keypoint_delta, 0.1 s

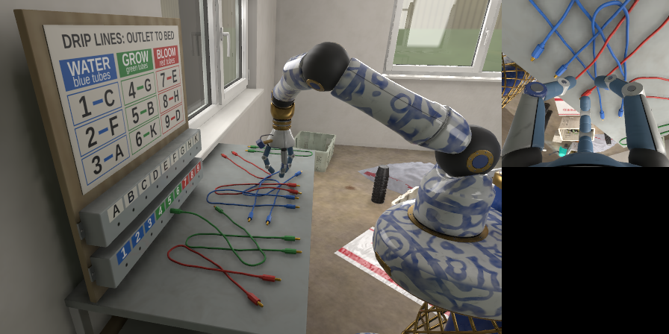R 98 443 979, 0 100 0, -17 0 99, 33, tips 0 -25 146, 21 12 146, -21 12 146. Base. Camera 529, 0 40 92, 100 0 0

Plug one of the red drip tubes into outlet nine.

R525507528498501504503501495t500500500i500500500m500500500
